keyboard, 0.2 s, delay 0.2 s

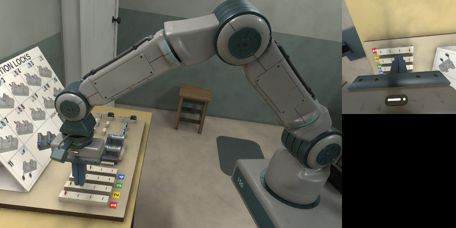R -165 482 493, 0 100 1, -100 0 2, 0. Base. Camera 1390, 7 47 88, 99 -14 0

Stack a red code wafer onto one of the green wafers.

> d13 r2 w45 x1
